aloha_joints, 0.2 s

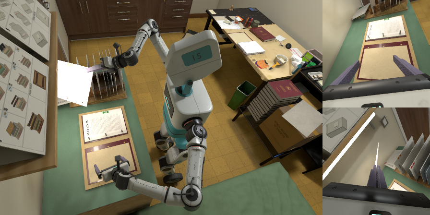R joints 146 34 -115 111 71 -78 -39, 571 -189 432, 87 -21 -44, -49 -51 -71, 2. L joints 105 69 -115 101 -53 44 -64, 522 235 122, 32 -63 -71, -94 -30 -16, 128. Torso joints 375. Base. Camera 410 609 1151, -21 -56 -80, -97 20 12
[1.840, 1.213, -2.010, 1.755, -0.921, 0.772, -1.109, 1.00, 2.547, 0.593, -2.005, 1.940, 1.241, -1.362, -0.678, 0.02, 0.375, 0.000, 0.000, 0.000]

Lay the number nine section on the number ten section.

[1.843, 1.213, -2.010, 1.756, -0.923, 0.773, -1.105, 1.00, 2.483, 0.714, -1.992, 2.080, 1.107, -1.192, -0.544, 0.01, 0.374, 0.000, 0.000, 0.000]
